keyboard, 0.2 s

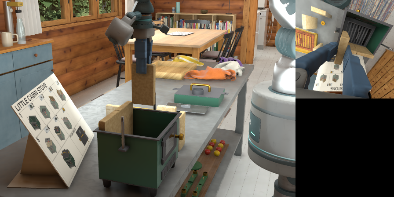R -19 256 1173, 0 100 0, -34 0 -94, 19. Base. Camera 590, 0 29 96, 100 0 0

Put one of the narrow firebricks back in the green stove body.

> f15 x19
